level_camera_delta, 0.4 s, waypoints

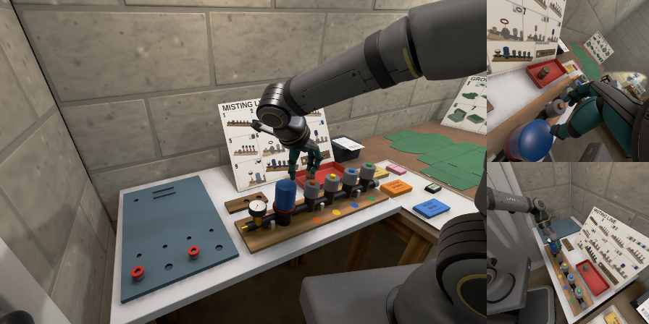R 139 304 472, -1 100 0, 84 1 54, 49, tips 13 10 105, 20 72 105, 5 71 105. Camera 1283, -1 50 87, 100 3 0

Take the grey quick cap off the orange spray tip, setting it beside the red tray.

R531513513500427500502t500498500i500499500m500499500
